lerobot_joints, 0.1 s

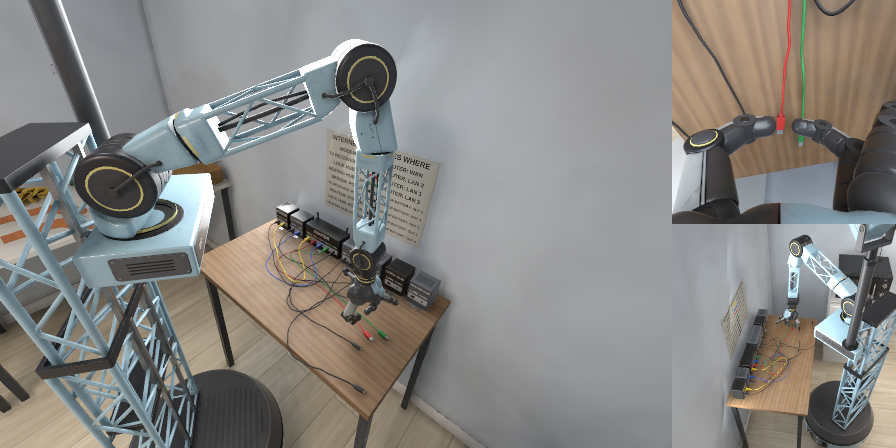R joints 2 63 1 114 42 1 -67, 605 -7 65, 5 2 -100, 92 38 5, 18, tips 0 -22 158, 30 123 158, 0 20 160, -30 124 157. Torso joints 769. Base. Camera 322 -640 881, 22 81 -55, 97 -23 5
{"j1.pos": 2.4, "j2.pos": 62.7, "j3.pos": 1.1, "j4.pos": 114.2, "j5.pos": 42.4, "j6.pos": 0.6, "j7.pos": -66.6, "grip.pos": 12, "thumb_x.pos": 0.0, "thumb_y.pos": -21.8, "thumb_z.pos": 157.7, "index_x.pos": 30.3, "index_y.pos": 123.3, "index_z.pos": 158.3, "middle_x.pos": 0.0, "middle_y.pos": 19.8, "middle_z.pos": 160.1, "ring_x.pos": -30.3, "ring_y.pos": 124.4, "ring_z.pos": 156.9, "t1.pos": 768.7, "forward.pos": 0.0, "left.pos": 0.0, "turn_left.pos": 0.0}

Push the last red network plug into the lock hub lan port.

{"j1.pos": 2.9, "j2.pos": 62.9, "j3.pos": -1.1, "j4.pos": 112.5, "j5.pos": 43.0, "j6.pos": 2.7, "j7.pos": -65.0, "grip.pos": 12, "thumb_x.pos": 0.0, "thumb_y.pos": -21.9, "thumb_z.pos": 157.5, "index_x.pos": 30.3, "index_y.pos": 124.8, "index_z.pos": 156.9, "middle_x.pos": 0.0, "middle_y.pos": 19.9, "middle_z.pos": 160.0, "ring_x.pos": -30.3, "ring_y.pos": 124.2, "ring_z.pos": 157.5, "t1.pos": 768.7, "forward.pos": 0.0, "left.pos": 0.0, "turn_left.pos": 0.0}
